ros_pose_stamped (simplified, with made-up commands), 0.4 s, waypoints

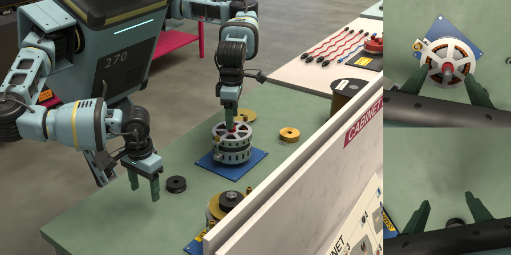R 496 -318 63, 0 0 -100, -100 -1 0, 68. L 542 12 147, 0 1 -100, 44 -90 -1, 70. Base. Camera 1195 -890 784, -58 64 -51, 76 65 -5
right_pose: {position: {x: 0.4963, y: -0.3179, z: 0.0625}, orientation: {x: -0.710, y: 0.704, z: 0.000, w: 0.002}}
right_gripper: {position: 0.0678}
left_pose: {position: {x: 0.5422, y: 0.0118, z: 0.1466}, orientation: {x: -0.974, y: -0.226, z: -0.001, w: 0.005}}
left_gripper: {position: 0.0698}
base: {forward: 0.0000, left: 0.0000, turn_left: 0.000}

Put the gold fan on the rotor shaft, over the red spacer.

right_pose: {position: {x: 0.4963, y: -0.3180, z: 0.0624}, orientation: {x: -0.710, y: 0.704, z: 0.000, w: 0.002}}
left_pose: {position: {x: 0.5406, y: 0.0158, z: 0.1925}, orientation: {x: -0.974, y: -0.226, z: 0.000, w: 0.005}}
base: {forward: 0.0000, left: 0.0002, turn_left: 0.000}
